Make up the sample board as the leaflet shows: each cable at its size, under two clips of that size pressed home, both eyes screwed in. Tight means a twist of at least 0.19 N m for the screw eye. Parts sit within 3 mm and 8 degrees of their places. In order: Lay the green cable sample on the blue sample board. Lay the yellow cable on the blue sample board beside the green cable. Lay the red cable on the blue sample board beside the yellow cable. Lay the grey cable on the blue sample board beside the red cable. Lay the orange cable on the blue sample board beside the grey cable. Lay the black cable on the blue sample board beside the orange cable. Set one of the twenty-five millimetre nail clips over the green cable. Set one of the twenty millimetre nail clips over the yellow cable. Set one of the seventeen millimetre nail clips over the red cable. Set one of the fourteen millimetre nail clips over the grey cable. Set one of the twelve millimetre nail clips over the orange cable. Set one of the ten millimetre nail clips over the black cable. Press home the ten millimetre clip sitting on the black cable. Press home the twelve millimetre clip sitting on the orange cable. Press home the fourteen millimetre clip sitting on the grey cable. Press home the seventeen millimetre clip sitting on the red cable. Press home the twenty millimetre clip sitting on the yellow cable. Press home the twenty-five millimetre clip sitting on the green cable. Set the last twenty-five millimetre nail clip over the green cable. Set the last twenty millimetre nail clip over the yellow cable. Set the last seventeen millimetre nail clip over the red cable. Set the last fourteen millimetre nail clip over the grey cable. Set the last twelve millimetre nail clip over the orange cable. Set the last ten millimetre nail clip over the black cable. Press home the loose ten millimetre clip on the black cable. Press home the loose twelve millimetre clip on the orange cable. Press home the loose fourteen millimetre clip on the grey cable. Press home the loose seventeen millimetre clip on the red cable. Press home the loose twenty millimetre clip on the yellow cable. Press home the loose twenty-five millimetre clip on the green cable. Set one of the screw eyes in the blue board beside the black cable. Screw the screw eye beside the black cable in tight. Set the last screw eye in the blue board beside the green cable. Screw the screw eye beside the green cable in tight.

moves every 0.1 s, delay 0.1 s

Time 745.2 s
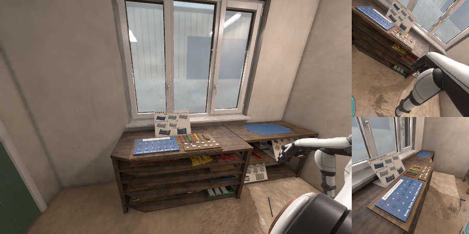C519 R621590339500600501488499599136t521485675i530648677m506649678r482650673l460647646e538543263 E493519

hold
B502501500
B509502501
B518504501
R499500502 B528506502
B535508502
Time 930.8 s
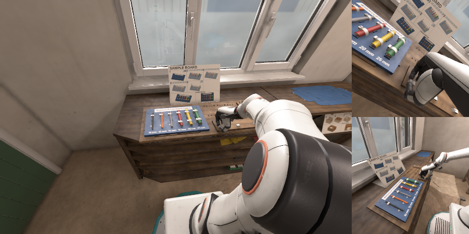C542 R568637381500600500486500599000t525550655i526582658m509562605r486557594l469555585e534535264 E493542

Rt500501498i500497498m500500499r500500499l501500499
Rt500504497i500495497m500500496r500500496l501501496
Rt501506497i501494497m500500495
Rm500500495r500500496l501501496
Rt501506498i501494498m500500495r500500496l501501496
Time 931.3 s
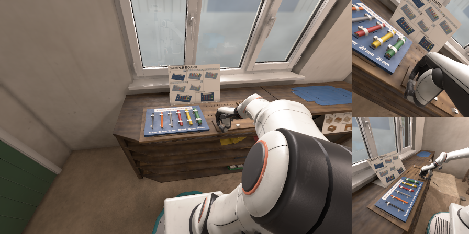C542 R568637381500600500486500599000t525551654i526580656m509562600r486557590l470556581e534535264 E493542

Rm500500496r500500496
Rm500500496r500501496l500501497
Ri501494497m500500496r500501496l500501497
R500499499
R500492499m500500496r499501496l500501497
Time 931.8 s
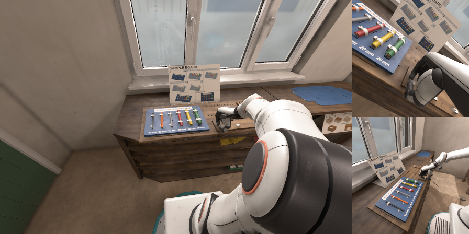C542 R568636381500600500486500599000t525551654i526580657m509562594r486558584l470558576e534535264 E493542

R500484499m500501496l500501497
R498474500
R493469501m500502498r500502498l500501498
R477475502
R462486503
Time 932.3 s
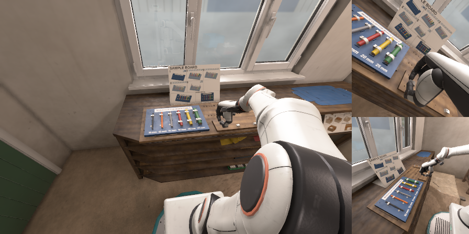C542 R564624381500600500486500599000t525551654i526580657m509564589r486560580l469560572e531535258 E493542

R453494504
R450498504500500500500
R450499504
R450500504
R450500504
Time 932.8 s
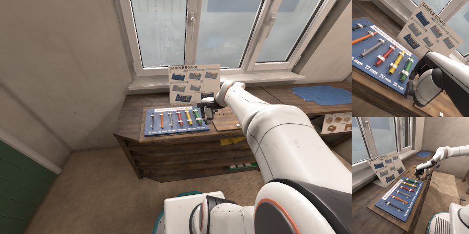C542 R537623383501600500486500599000t525551654i526580657m509564589r486560580l469560572e534536251 E493542

R450500504
R449499504
R449500504
R450500504
R451500504
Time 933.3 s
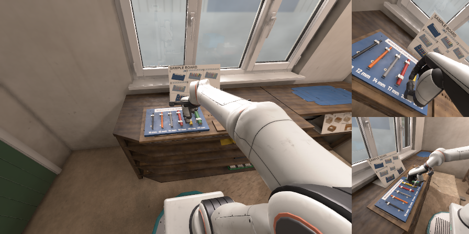C542 R508623385501600500486500599000t525551654i526580657m509564589r486560580l469560572e539536255 E493542

R452502504
R456507504
R473513502
R490517500
R499512500
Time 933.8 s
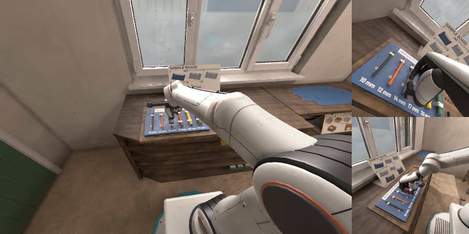C542 R490628386501600499486501599000t525551654i526580657m509564589r486560580l469560572e538535263 E493542

hold
hold
hold
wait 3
R501499499
hold
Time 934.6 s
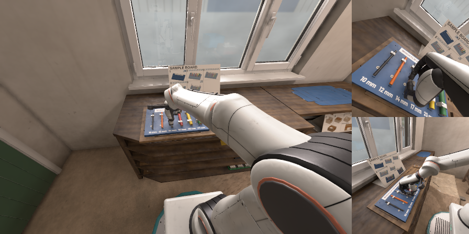C542 R490629387500600500486500599000t525551654i526580657m509564589r486560580l469560572e538535263 E493542

hold
hold
R500506500500502500500
R499511500500503500500
R499510499
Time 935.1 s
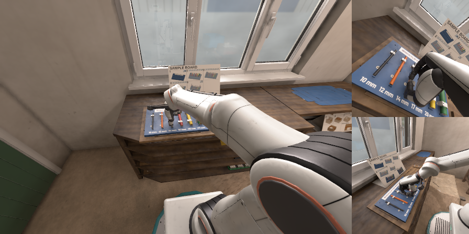C542 R490631387500600499488500599000t525551654i526580657m509564589r486560580l469560572e537535264 E493542

R500505499
R501502500
R501502500
R501503500
R500503499
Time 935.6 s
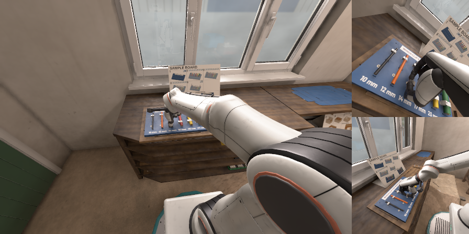C542 R490634386500600500488500599000t525551654i526580657m509564589r486560580l469560572e537535265 E493542

R500502499
hold
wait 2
Rt500503499i500497498
Rt500500499i500499500
R501499500t500499500i500501500
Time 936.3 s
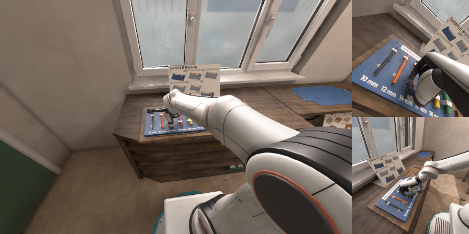C542 R490634386500600500489500599000t525551654i526580657m509564589r486560580l469560572e537535265 E493542

Rt500498500i500502500
Rt500498500i500503500
Rt500497500
Rt500497500i499504500m500500501r500500501l500500501
Rt500499500m500498507r500498506l500499502
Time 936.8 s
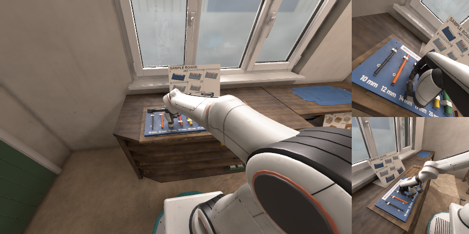C542 R490634386500600500489500599005t524547654i526583657m509564589r486560580l469560572e537535265 E493542

Rm500497511r500498505l501497507
Rm500498511r500498510l501498505
R500495500m500500508l501498507
R500488500m500500503r500499506l501499506
R508483499m500500503r500500503l501499505
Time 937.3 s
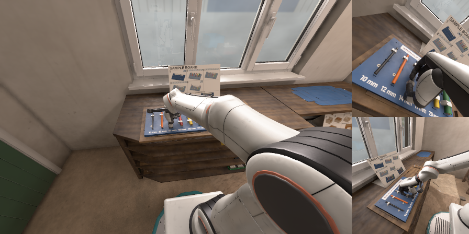C542 R490633386500600500488500599006t524547654i525587657m509562602r486557591l469556580e537535264 E493542

R522482499m500500503r500500502
R537487500l500500501
R546495500
R551499500
R552499500r500500501
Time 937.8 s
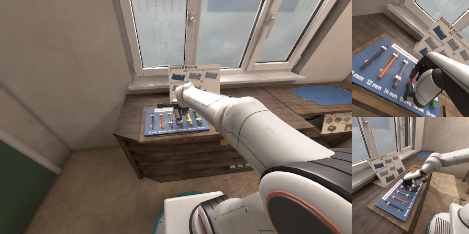C542 R507627387499600500488500599006t524547654i525587657m509561605r486557593l470556584e538535257 E493542

R553500499500500499500
R553500499
R552499500
R552500500
R552500500
